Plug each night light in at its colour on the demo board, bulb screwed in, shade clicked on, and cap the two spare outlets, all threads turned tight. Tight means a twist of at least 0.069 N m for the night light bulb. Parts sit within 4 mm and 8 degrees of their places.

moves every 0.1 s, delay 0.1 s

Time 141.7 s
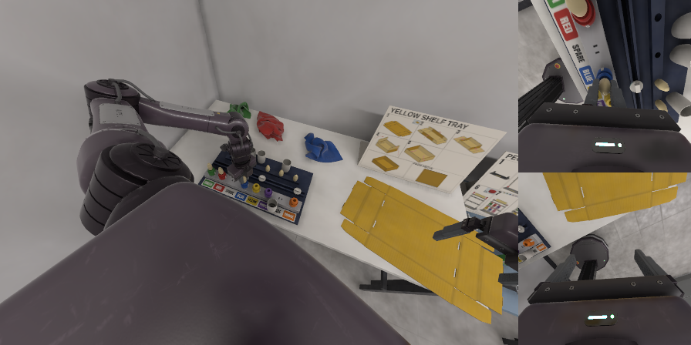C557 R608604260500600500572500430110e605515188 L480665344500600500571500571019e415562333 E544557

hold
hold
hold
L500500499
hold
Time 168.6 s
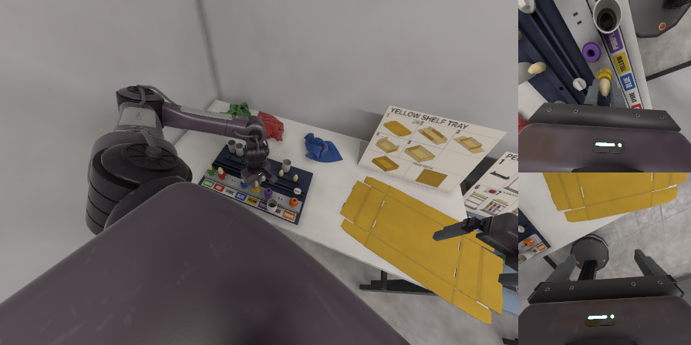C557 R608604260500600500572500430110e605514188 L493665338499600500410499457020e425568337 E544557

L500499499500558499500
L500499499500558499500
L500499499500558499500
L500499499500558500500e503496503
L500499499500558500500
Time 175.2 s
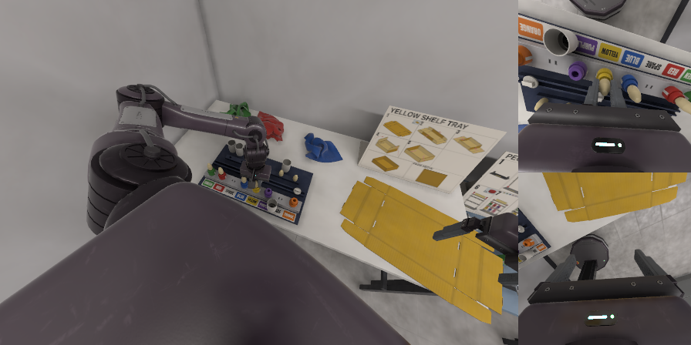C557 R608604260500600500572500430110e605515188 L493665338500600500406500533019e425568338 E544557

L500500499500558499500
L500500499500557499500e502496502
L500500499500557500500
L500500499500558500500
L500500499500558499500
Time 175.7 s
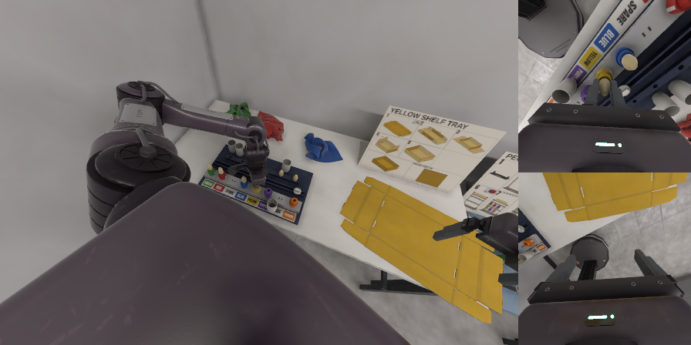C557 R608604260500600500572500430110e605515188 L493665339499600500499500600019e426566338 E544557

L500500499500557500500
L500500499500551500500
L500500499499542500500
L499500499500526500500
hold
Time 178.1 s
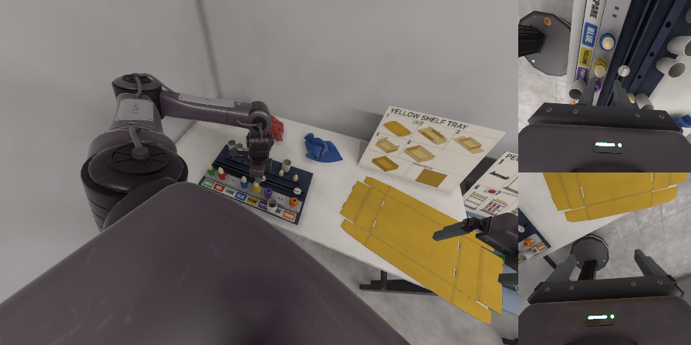C557 R608604260500600500572500430110e605515188 L499653343500600500500500600033e431563342 E544557

L542503530500447500500e547497515
L541508530501448501500
L533516523501448501500
L524522516501448500500
L513522509501449499500
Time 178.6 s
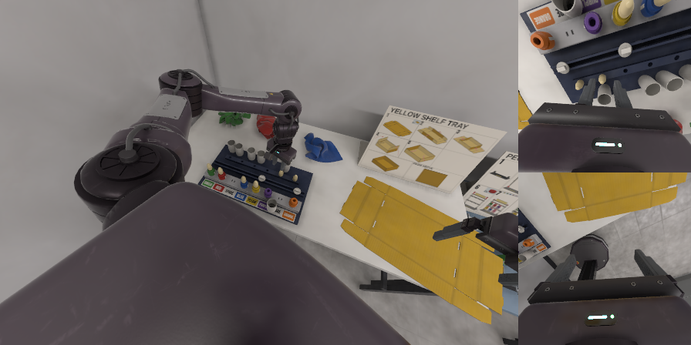C557 R608604260500600500572500430110e604514187 L519657357499600499421500562033e450565345 E544557

L505518504501452499500
L501513501501464500500
L500508499500478500500
L499503499500490500500
hold
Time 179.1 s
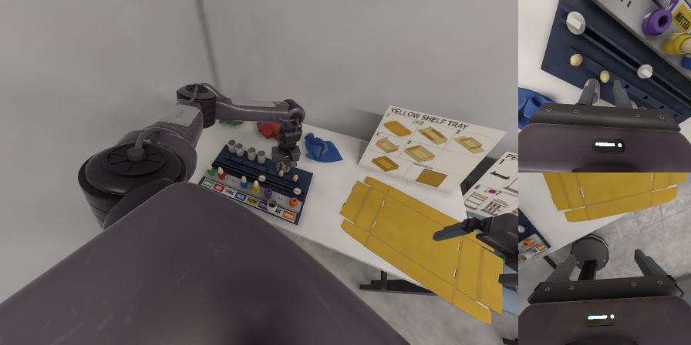C557 R608604259500600500572500430110e605514187 L523666360500600499401500489033e455572344 E544557

hold
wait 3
L499500500
hold
hold
L499499498
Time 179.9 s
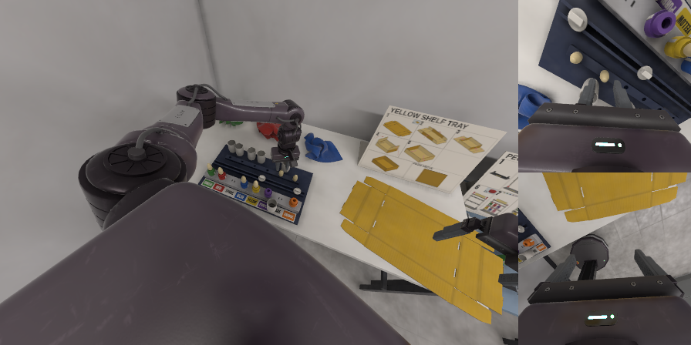C557 R608604260500600500572500430110e604515187 L523666360500600500401500489033e455572344 E544557

hold
L499502499
L499508499
L499516499
L500523499
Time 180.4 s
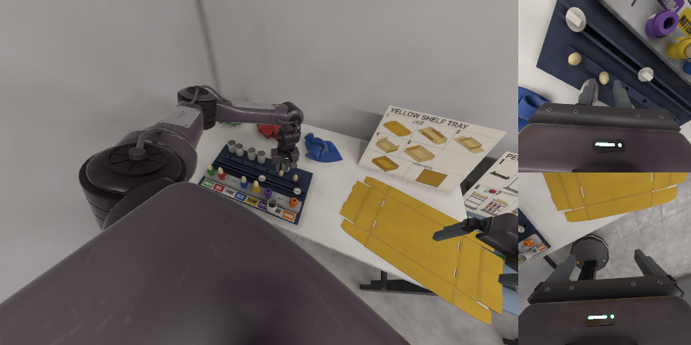C557 R608604260500600500572500430110e604514188 L523670360500600500401499489033e456574344 E544557

L500522499
L499515499
L500508500
hold
hold
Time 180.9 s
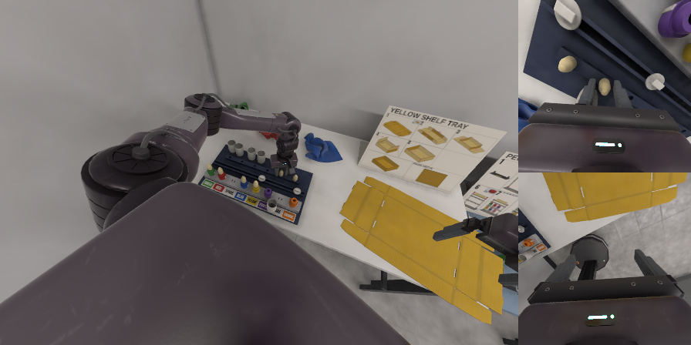C557 R608604259500600500572500430110e604514187 L523678360500600500401500489033e458577343 E544557

L499499499500500500467
L499499499
hold
hold
hold
hold
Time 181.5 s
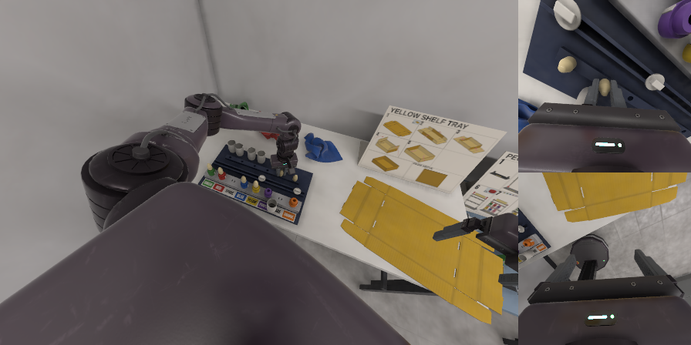C557 R608604260500600500572500430110e604515187 L523678360499600499401499489019e458577343 E544557

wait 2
L499494499501491499500
L499487499501481500500
L498476497500466500500e497494502
L497467494499452500500
L492466486500446500500
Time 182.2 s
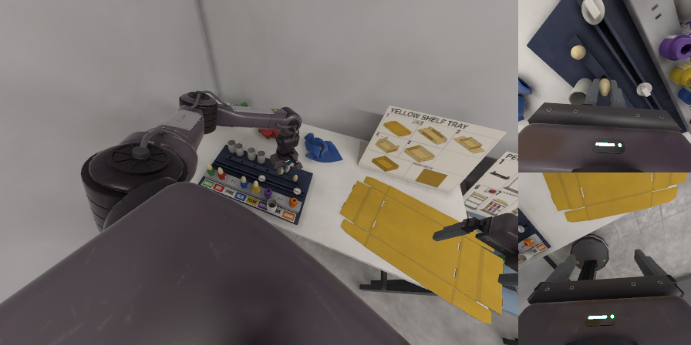C557 R608604259500600500572500430110e604515187 L522668359500600500418500442019e454575343 E544557

L485470476500445500500
L479477466499446500500
L475486459499447500500
L475494460499447501500e480493498
L478499463499447501500e485492499
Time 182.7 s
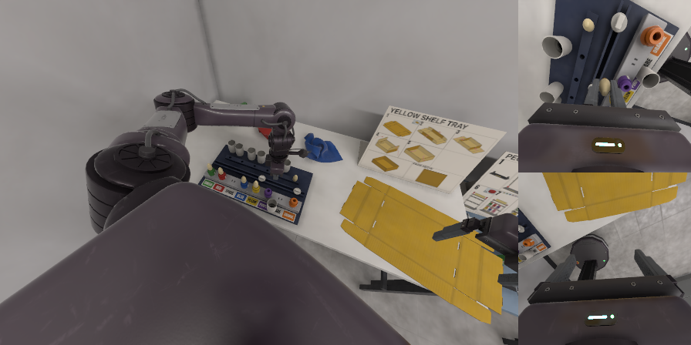C557 R608604260500600500572500430110e605515188 L511658341500600500508500400019e440573342 E544557

L484503472499447500500e491489501
L489508481499447500500e496490502
L494508490500457500500
L497507495500472500500
L499504498500485500500
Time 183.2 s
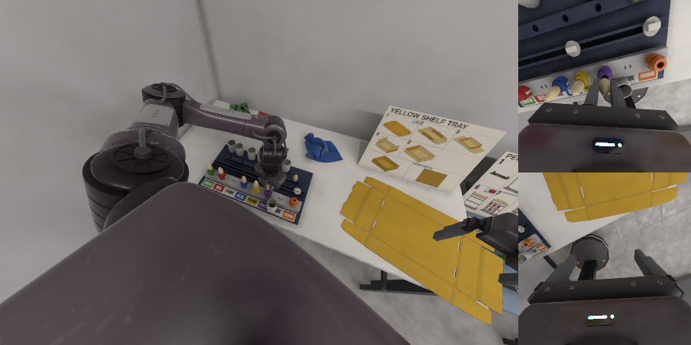C557 R608604260500600500572500430110e605514188 L506661333500600500579500439019e436570342 E544557

hold
hold
L500501499
L500503499
L500504499
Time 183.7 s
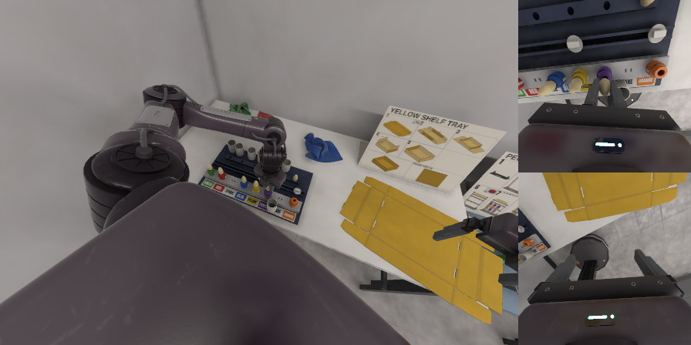C557 R608604260500600500572500430110e605515188 L506662333500600500582500443019e437571342 E544557

L499504499
L499503499
L499502499500504500500
L499501499500524500500
L499501499500546500500
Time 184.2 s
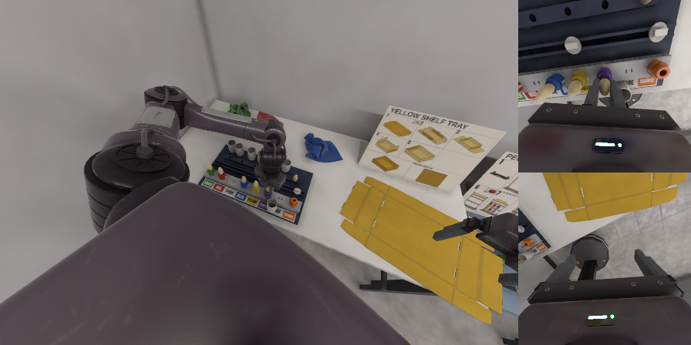C557 R608604260500600500572500430110e605515188 L506664333500600500572500431019e437571342 E544557

L499501499500556500500
L499501499500558500500e504494503
L499501499500559500500
L499501499500559500500
L499501499500558500500
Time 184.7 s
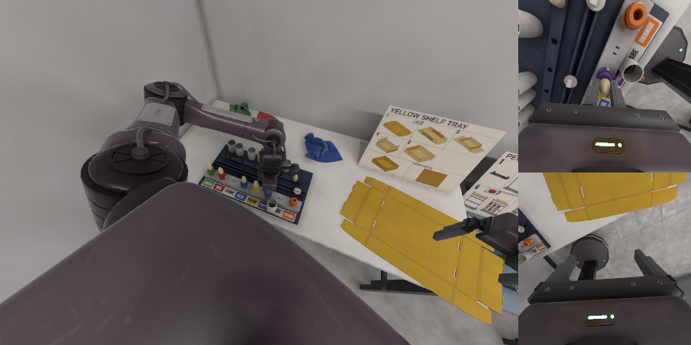C557 R608604260500600500572500430110e605515188 L506664333500600500482500402019e438569342 E544557

L499501499500558500500
L499501499500558500500
L499501499500558500500e505496502
L499501499500559500500
L499501499500559500500
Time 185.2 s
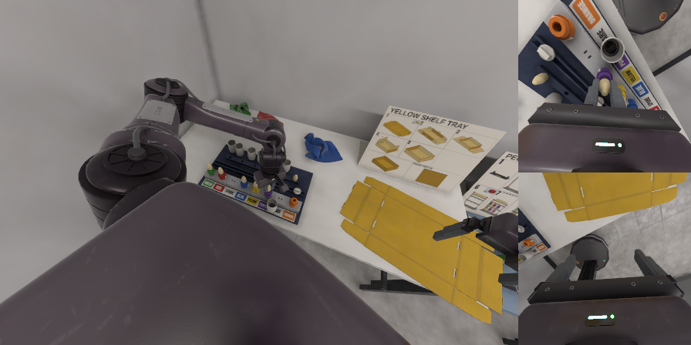C557 R608604260500600500572500430110e605515188 L506664333500600500402500483019e439567343 E544557

L499501499500558500500
L499501499500558500500e506493503
L499501499500558500500
L499501499500559500500
L499501499500559500500
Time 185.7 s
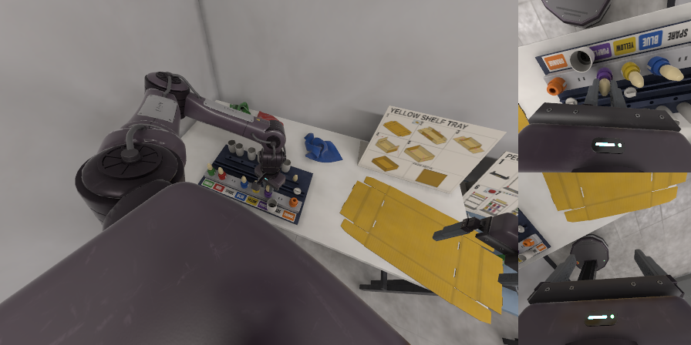C557 R608604260500600500572500430110e605515188 L506664333500600500432500573019e440564344 E544557

L499501499500558500500
L499501499500558500500
L499501499500558500500
L499501499500558500500e506495502
L499501499500557500500
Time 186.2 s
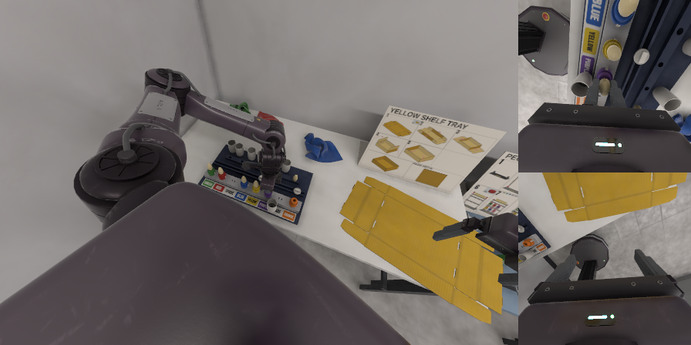C557 R608604260500600500572500430110e605515188 L506664333500600500545500589019e441562345 E544557

L499501499500552500500
L499501499500543500500
L499501499500525500500
L499501499500509500500
hold
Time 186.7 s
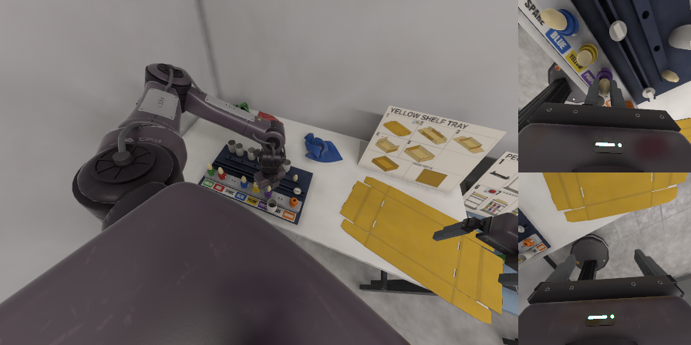C557 R608604260500600500572500430110e605515188 L506664333500600500589500546019e441560345 E544557

hold
L499499499
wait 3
L499499499500500500512
hold
hold
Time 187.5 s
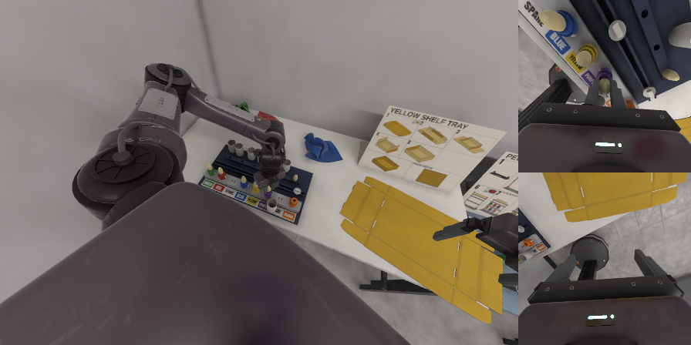C557 R608604260500600500572500430110e605515188 L506664333500600500589500545019e441560345 E544557

hold
hold
hold
L500500500500498500500
L500500500500480500500
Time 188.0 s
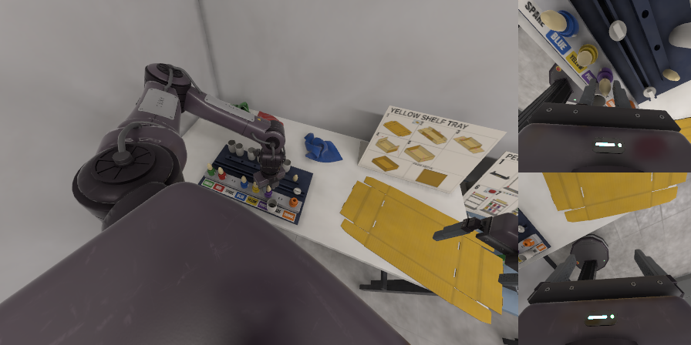C557 R608604260500600500572500430110e605515188 L506664333500600500589500545031e441560345 E544557

L500499499500457500500
L499499498500445500500
L499499499500443500500
L500500499500442500500
L500500499500442500500e502503500
